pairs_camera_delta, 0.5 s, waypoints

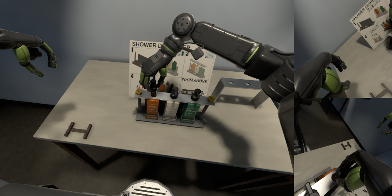R 27 -44 505, 1 65 76, -92 30 -24, 23, tips 14 27 124, 21 66 126, 3 66 126, -13 58 122, -28 61 109. L -330 -96 418, 0 64 77, -29 74 -61, 33, tips 15 -23 125, 23 -71 125, 7 -71 125, -10 -40 66, -21 -39 59. Base. Head 7 50. Camera 569, 0 -64 -77

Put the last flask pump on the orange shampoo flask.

R: position x=+0 y=+8 z=+9 rotation rx=+0.1 ry=-0.1 rz=+0.1 grip=-15 thumb thumb_x=+1 thumb_y=+20 thumb_z=-6 index index_x=-1 index_y=-14 index_z=-4 middle middle_x=+1 middle_y=-9 middle_z=-3 ring ring_x=+0 ring_y=+0 ring_z=+0 little little_x=+0 little_y=+0 little_z=+0 | L: position x=+0 y=+0 z=+0 grip=+1 thumb thumb_x=+0 thumb_y=+0 thumb_z=+0 ring ring_x=+0 ring_y=+0 ring_z=+0 little little_x=+0 little_y=+0 little_z=-1 | base forward=+0 left=+0 turn_left=+0.0
